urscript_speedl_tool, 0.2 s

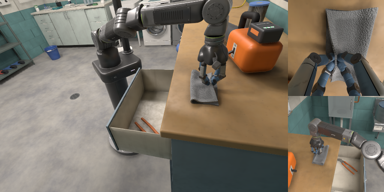R 214 361 488, 5 100 -4, -52 6 85, 9, tips 0 -13 147, 12 1 146, 1 12 146, -12 -1 147. Camera 624, -9 63 77, 99 13 0

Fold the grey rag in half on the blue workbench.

speedl(in_tool([-0.017, -0.018, 0.003, 0.06, 0.00, 0.00]), a=5)
rq_move(243)
set_thumb([0.000, 0.000, 0.000])
set_index([0.000, 0.000, 0.000])
set_middle([0.000, 0.000, 0.000])
set_ring([0.000, 0.000, 0.000])
